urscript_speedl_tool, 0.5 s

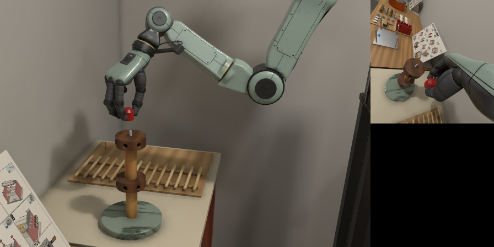R -142 413 1132, -1 100 -1, -71 -1 -70, 23, tips 20 35 148, 31 76 150, 7 77 150, -13 51 67. Camera 712, 1 36 93, 100 -3 0

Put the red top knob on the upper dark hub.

speedl(in_tool([0.129, 0.080, -0.022, -0.02, 0.01, -0.38]), a=5)
rq_move(236)
set_thumb([0.000, 0.000, 0.000])
set_index([0.000, 0.000, 0.000])
set_middle([0.000, 0.000, 0.000])
set_ring([0.000, 0.000, 0.000])
